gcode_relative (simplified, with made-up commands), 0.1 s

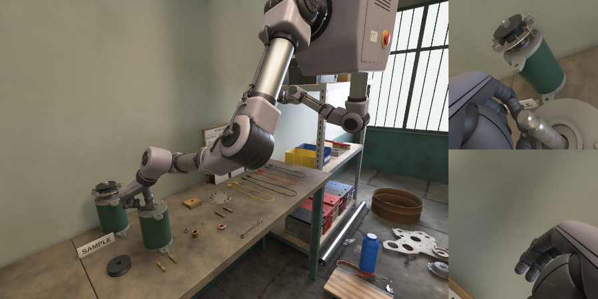R 544 -221 428, 71 29 -65, 60 24 76, 36, tips 15 22 124, 23 73 126, 5 73 125, -11 40 66, -27 38 59. L 397 549 156, 0 0 -100, -84 -54 0, 0, tips 15 -36 109, 22 -57 110, 5 -43 74, -11 -40 66, -27 -38 59. Base. Camera -305 738 556, 74 -61 -29, -65 -76 -6

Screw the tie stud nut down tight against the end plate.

T1 G91 G1 X0.0 Y0.0 Z0.0 A0.0 B0.0 C0.0 S36.2
T2 G91 G1 X0.5 Y0.3 Z-0.3 A-0.2 B-0.1 C-1.2 S0.0
T2 M100 (thumb) 0.2 1.8 0.0
T2 M100 (index) -0.2 2.0 0.1
